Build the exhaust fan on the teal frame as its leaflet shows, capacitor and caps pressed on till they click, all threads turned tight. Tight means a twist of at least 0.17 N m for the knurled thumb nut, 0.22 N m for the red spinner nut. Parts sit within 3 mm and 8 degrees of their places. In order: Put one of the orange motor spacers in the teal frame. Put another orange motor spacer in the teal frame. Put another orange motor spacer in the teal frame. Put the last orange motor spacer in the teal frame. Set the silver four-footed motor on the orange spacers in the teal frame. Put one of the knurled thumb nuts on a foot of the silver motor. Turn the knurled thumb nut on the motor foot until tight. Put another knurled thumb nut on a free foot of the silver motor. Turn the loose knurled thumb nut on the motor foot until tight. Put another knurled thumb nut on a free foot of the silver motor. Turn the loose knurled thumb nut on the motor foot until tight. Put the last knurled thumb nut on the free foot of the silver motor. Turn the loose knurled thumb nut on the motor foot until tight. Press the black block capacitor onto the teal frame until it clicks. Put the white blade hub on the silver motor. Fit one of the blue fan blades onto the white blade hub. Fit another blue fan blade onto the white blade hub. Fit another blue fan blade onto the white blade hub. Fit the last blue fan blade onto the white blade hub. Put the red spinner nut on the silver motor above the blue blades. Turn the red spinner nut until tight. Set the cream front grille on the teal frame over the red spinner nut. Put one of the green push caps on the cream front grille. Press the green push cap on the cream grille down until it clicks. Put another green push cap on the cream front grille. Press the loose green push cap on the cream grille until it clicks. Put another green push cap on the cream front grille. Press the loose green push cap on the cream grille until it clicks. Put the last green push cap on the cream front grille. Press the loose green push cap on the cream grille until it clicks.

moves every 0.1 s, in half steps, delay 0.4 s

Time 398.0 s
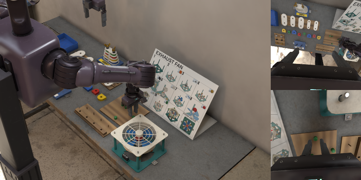C540 R490851617500600500426500433026e501739556 L446747672500600500573500431110e371668663

hold
R498514500
R498528500
R498528500
R500518500
R498512498
R496508499
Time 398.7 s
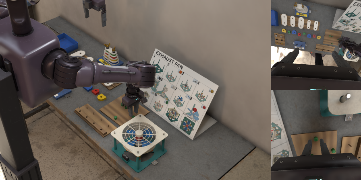C540 R491852617500600500426500433026e501740557 L446747672500600500573500431110e371668663

hold
hold
R500498498500500500474
hold
hold
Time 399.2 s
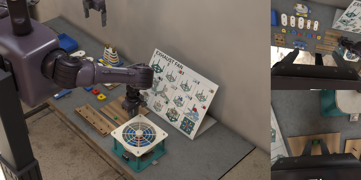C540 R491858617500600499426500433026e499743558 L446747672500600500573500431110e371668663

hold
hold
hold
hold
hold
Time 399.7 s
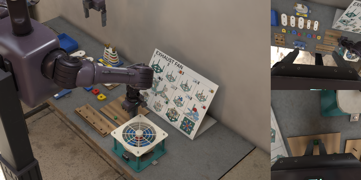C540 R491858617500600499426500433015e499743558 L446747672500600500573500431110e371668663

R498482500
R498460498
R497434495
R498412489
R500394478e525442464
R499388459500500500500
R502406429
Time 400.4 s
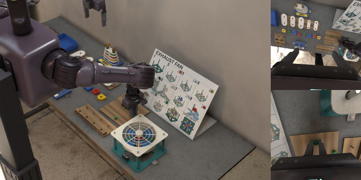C540 R491852617500600500426500433015e500741557 L446747672500600500573500431110e371668663

R505432403
R506464383
R506490373
R504500371
R504500371
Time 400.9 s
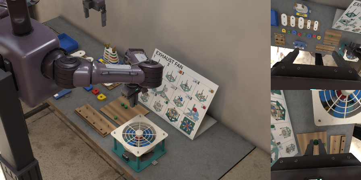C540 R492826605501600500426501433015e507727542 L446747672500600500573500431110e371668664

R506500373
R506500373
R506500373
R503502377
R503504399
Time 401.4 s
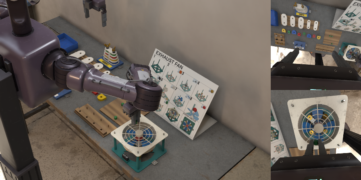C540 R494823570500600500426500433015e503723507 L446747672500600500573500431110e371668663

R503508427e448490450
R501514460
R500518486
R499512496
R498504500
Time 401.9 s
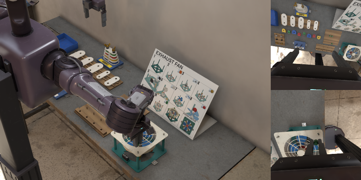C540 R496824539500600500426500433015e483718478 L446747672500600500573500431110e371668664

hold
hold
hold
hold
R498498502
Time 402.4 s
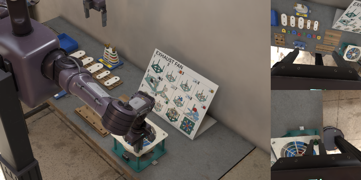C540 R496827536500600500426500433015e480717475 L446747672500600500573500431110e371668664

R497498504
hold
hold
hold
R496500499
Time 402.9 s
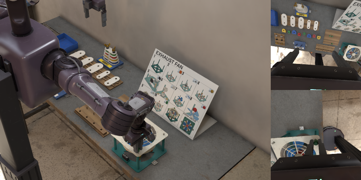C540 R496827536500600500426500433015e480717475 L446747672500600500573500431110e371668664

R496506499
R498508500
R498506500
R496504499
R494502499
hold
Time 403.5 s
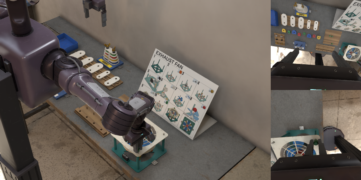C540 R496828536500600500426500433015e480718476 L446747672500600500573500431110e371668664

R496498497
R498498498
R500498500
R498498502
hold
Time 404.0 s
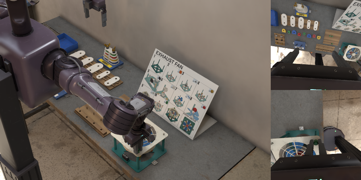C540 R496829536501600500426500433015e481718476 L446747672500600500573500431110e371668664

R496500501
R494500501
hold
R496500499
R496502499
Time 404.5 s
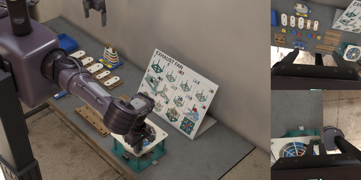C540 R496829536500600500426500433015e481718476 L446747672500600500573500431110e371668664

R496504499
hold
R496502499
R496502499
hold
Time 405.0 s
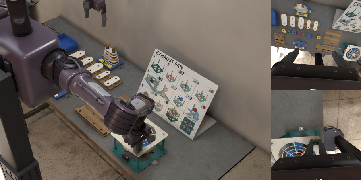C540 R496830536500600500426500433015e481718476 L446747672500600500573500431110e371668664

R496500499500500500510
R496500499500500500509
hold
hold
hold
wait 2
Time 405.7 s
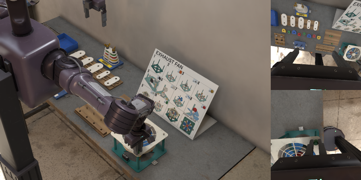C540 R496831536500600500426500433015e481718477 L446747672500600500573500431110e371668664

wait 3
R498484502
R498472502
R496478499
R496488499
hold
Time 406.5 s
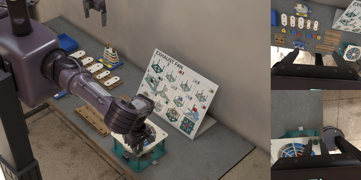C540 R496831536500600500426500433024e482718477 L446747672500600500573500431110e371668664

hold
R498498502500500500476
hold
R498498500
hold
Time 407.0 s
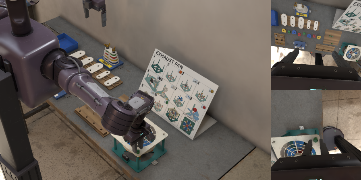C540 R496826536500600500426500433024e480717475 L446747672500600500573500431110e371668664

hold
hold
hold
R496500499
R496502499
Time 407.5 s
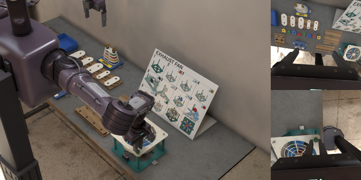C540 R496826536500600500426500433010e480717475 L446747672500600500573500431110e371668664

R496506499
R498510500
R498512500
R498516500
R498522500
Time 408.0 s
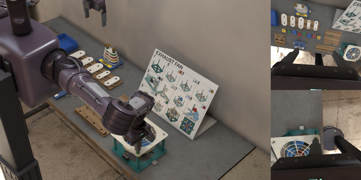C540 R496827536500600500426500433000e480717475 L446747672500600500573500431110e371668664

R498526500
hold
R496522499
R496514499
R496504499
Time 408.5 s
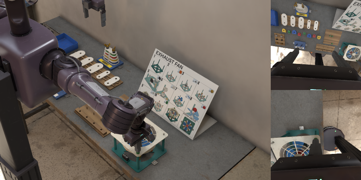C540 R496828536501600500426501433000e481717476 L445747672500600500573500431110e371668664

R496496499
R496488499
hold
hold
R496496499
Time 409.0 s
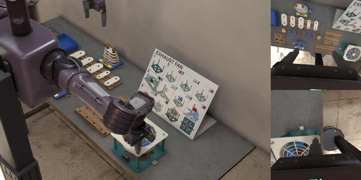C540 R496828536500600500426500433000e481718476 L446747672500600500573500431110e371668663

hold
hold
hold
hold
R498500500
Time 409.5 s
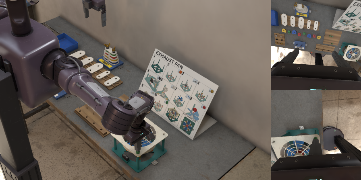C540 R496826536500600500426500433000e480717475 L446747672500600500573500431110e371668664

hold
hold
hold
R494488509500500500526
R488480522
R480480547
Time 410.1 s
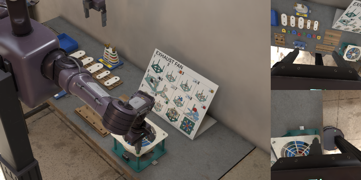C540 R496827536500600500426500433000e480717475 L446747672500600500573500431110e371668664

R473484572
R465490593
R459496609
R458498612e578514621
R458498612
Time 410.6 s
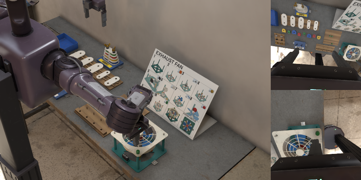C540 R493823544500600500426500433003e483718478 L446747672500600500573500431110e371668664

R458498612
R454500612
R456498614
R458500612e508512631
R458510611e494514629
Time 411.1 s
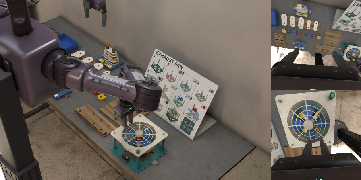C540 R483823574500600500426500433026e502722506 L446747672500600500573500431110e371667664

R461526605e481524619
R465558583e473540597
R474588558e469550574
R486594532
R496584513
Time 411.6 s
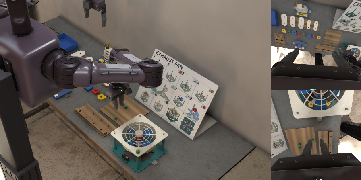C540 R472825605500600500426500433026e507727543 L446747672500600500573500431110e371668664

R498566502
R500542498
R501520496
hold
R498500498
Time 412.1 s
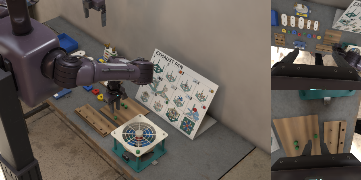C540 R468847617500600499426499433026e499739561 L446747672500600500573500431110e371667664

hold
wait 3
R499498496
hold
hold
R498498500
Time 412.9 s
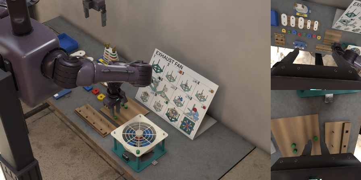C540 R468851617500600500426500433026e498742561 L446747672500600500573500431110e371667664

hold
R498506500
R500520500
R498528498
R498524500
R498516500
R498510498
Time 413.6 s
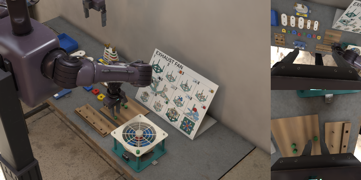C540 R468851617500600500426500433026e498743561 L446747672500600500573500431110e371667664

R498506498
hold
hold
R500498498500502500474
hold
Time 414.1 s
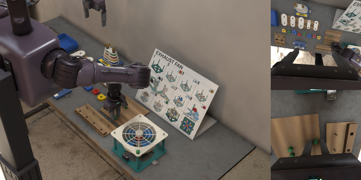C540 R468857617500600500426500433026e496746562 L446747672500600500573500431110e371667664

R498498498500500500500
hold
hold
hold
hold
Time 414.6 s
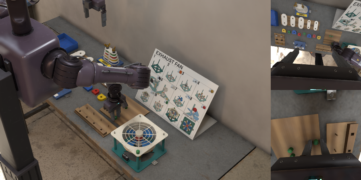C540 R468858617500600500426500433026e496746562 L446747672500600500573500431110e371667664

hold
R498482500
R498462498e510478500
R499438496e517464495
R497416491
R499396480
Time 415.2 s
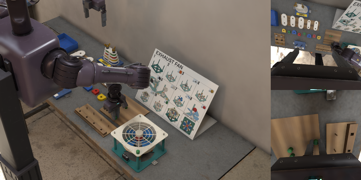C540 R468857617500600500426500433015e496746562 L446747672500600500573500431110e371667664

R501390462
R501404435
R502428409e526456419
R501460387
R501488376
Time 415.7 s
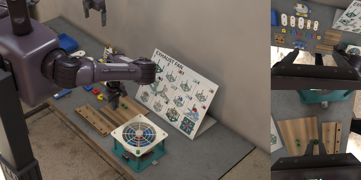C540 R468835614500600500426500433015e501736558 L446747672500600500573500431110e371668664

R502500374
R501502378
R499506402
R498510431
R499516461
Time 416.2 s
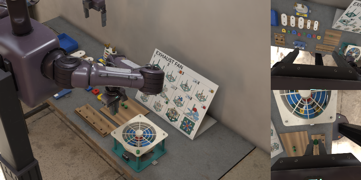C540 R469823586500600500426500433015e507727533 L446747672500600500573500431110e371668664

R498520486
hold
R498502500
hold
hold
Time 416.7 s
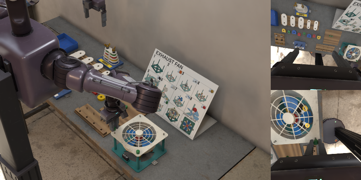C540 R469826566500600500426500433015e503726508 L446747672500600500573500431110e371668664

hold
hold
R497500504
R495500505
R495498503
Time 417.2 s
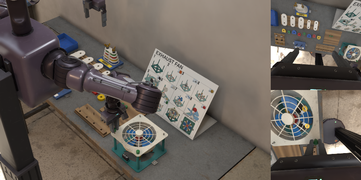C540 R469827566500600500426500433015e502726507 L446747672500600500573500431110e371668664

hold
hold
hold
R498502498
R498506498
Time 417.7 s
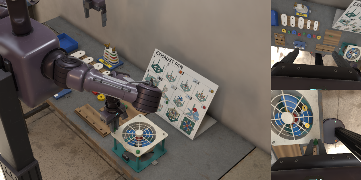C540 R469827566500600500426500433015e503726508 L446747672500600500573500431110e371668664

R498508500
R498508502
R496506499
hold
R496500497
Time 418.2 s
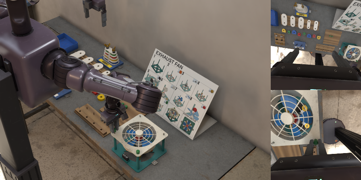C540 R469828566500600500426500433015e503726508 L446747672500600500573500431110e371668664

R498498498
hold
R500498500
R500500502
R498500502
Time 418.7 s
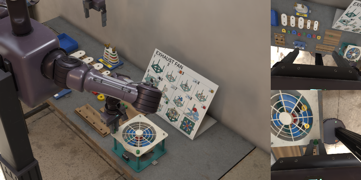C540 R469829566500600500426500433015e503727508 L446747672500600500573500431110e371668664

R496498501
R494498501
R494500499
R496502499
R498502500
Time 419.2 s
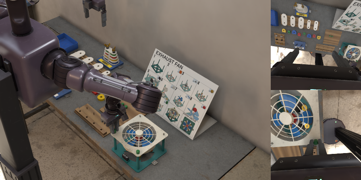C540 R469829566500600500426500433015e503727508 L446747672500600500573500431110e371668664

R498502500
R496504499
hold
R498502500
hold
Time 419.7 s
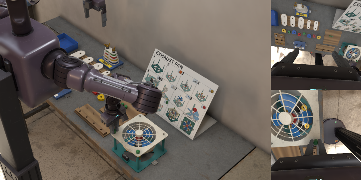C540 R469830566500600500426500433015e503727509 L446747672500600500573500431110e371668664

R496500499500500500510
R496498499500500500509
hold
hold
hold
hold
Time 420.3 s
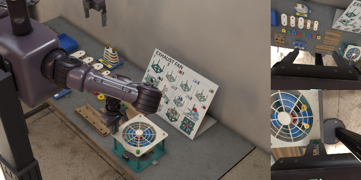C540 R469830566500600500426500433015e503728509 L446747672500600500573500431110e371668664

hold
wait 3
R498486500
R498474500
R496480499
R496490499
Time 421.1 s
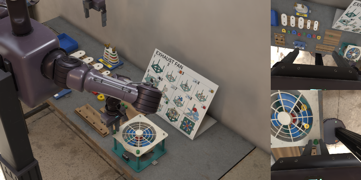C540 R469830566500600500426500433024e503728509 L446747672500600500573500431110e371668664

hold
R498498502
R498498502500500500476
R498498500
hold
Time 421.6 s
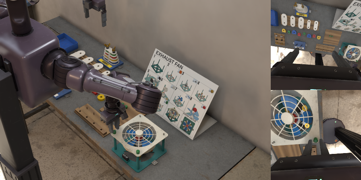C540 R469827566500600500426500433024e502726507 L446747672500600500573500431110e371668664

hold
hold
hold
hold
R496500499
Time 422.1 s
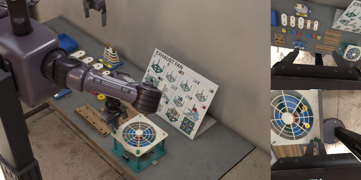C540 R469826566500600500426500433007e502726507 L446747672500600500573500431110e371668664

R496502499
R498506500
R498510500e504498511
R498514500
R498516500
R498520500
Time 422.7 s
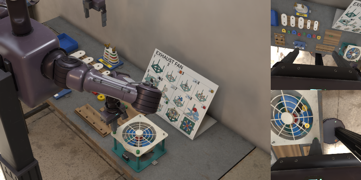C540 R469827566500600500426500433000e502726507 L446747672500600500573500431110e371668664

R498524500500500500500
hold
hold
R498514500
R498504500
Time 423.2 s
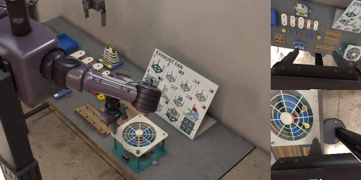C540 R469828566500600500426500433000e503726508 L446747672500600500573500431110e371668664

R498496500
R496490499
R496488499
hold
hold
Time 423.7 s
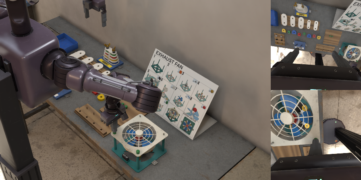C540 R469828566500600500426500433000e503726508 L446747672500600500573500431110e371668664

hold
R498490510500500500526
R502482525
R506480550
R509484575
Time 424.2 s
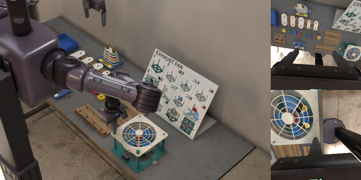C540 R469826566500600500426500433000e503726508 L446747672500600500573500431110e371668664

R513490598
R517496613e513502612
R516498618e505502612
R516498617e496502607
R516498617e488502602
